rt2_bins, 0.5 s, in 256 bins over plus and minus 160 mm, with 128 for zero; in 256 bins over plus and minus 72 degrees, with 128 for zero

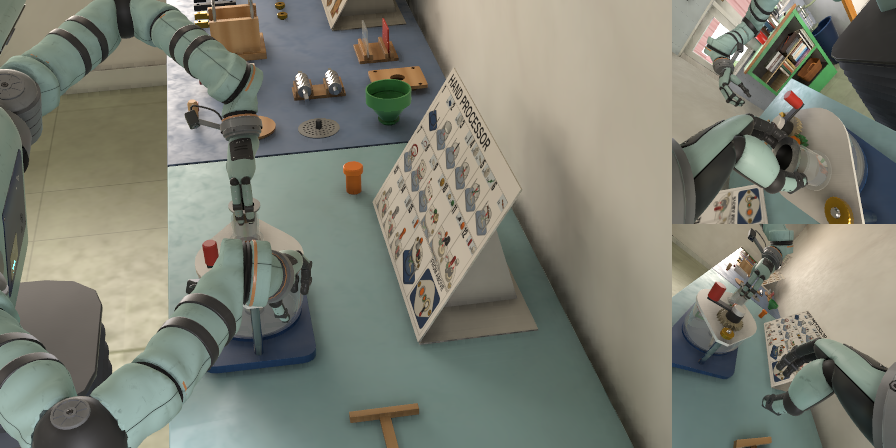R 470 -139 208, 13 23 -97, 48 84 26, 36, tips 12 15 105, 20 63 105, 5 64 106. L 420 147 178, 3 -7 -100, -1 100 -7, 36, tips 13 -12 105, 20 -62 105, 5 -60 106. Base. Camera 419 -1298 1082, 8 83 -55, 99 -12 -4

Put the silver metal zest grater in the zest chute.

0 128 128 128 128 128 128 140 128 128 128 128 128 128 128 128 128 128 128 128 128 128 128 125 128 129 128 128 126 128 128 126 128 128 128 128
